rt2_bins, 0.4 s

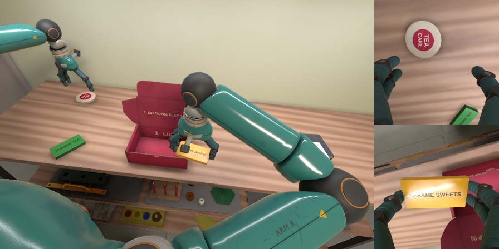R 426 -210 142, 11 0 -99, 0 100 0, 94, tips 0 -59 146, 12 53 146, -12 53 147. L 622 385 113, 10 -1 -99, -1 -100 1, 113, tips 0 66 145, 12 -65 146, -12 -65 147. Base. Camera 95 -271 578, 69 18 -70, 30 -95 6

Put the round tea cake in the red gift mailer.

0 128 128 128 128 128 128 94 128 128 128 128 128 128 128 128 128 154 153 95 128 128 128 25 128 128 128 128 128 128 128 128 128 128 128 128
